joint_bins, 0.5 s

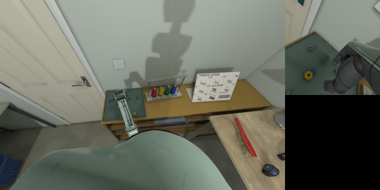R joints -47 12 107 -6 -83 8, 462 409 118, -1 0 -100, 79 61 -1, 33, tips 19 20 149, 19 91 150, 8 52 90, -13 49 80. Torso joints 744. Base. Head 24 54. Camera 97 30 865, 54 24 -81, 41 -91 0

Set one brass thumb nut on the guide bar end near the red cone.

109 121 103 115 158 148 73 128 128 128 128 128 128 128 128 128 128 128 128 128 128 128 128 128 128
